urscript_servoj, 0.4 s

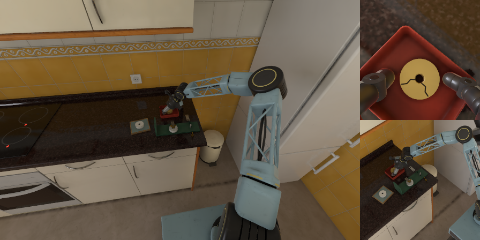R joints 34 62 60 94 106 -30 -74, 902 125 30, 46 29 -84, 61 -79 5, 69, tips 0 -49 176, 30 117 164, 0 44 178, -30 115 165. Torso joints 508. Camera 21 189 764, 71 -12 -70, -17 -99 0
servoj([0.5986, 1.0869, 1.0519, 1.6450, 1.8520, -0.5275, -1.2859])
rq_move(139)
set_thumb([0.000, -0.049, 0.176])
set_index([0.030, 0.117, 0.164])
set_middle([0.000, 0.044, 0.178])
set_ring([-0.030, 0.115, 0.165])
set_torso([0.508])

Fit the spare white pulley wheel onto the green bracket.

servoj([0.6117, 1.0697, 1.0822, 1.6444, 1.8800, -0.5554, -1.3069])
rq_move(143)
set_thumb([0.000, -0.046, 0.176])
set_index([0.030, 0.124, 0.157])
set_ring([-0.030, 0.124, 0.157])
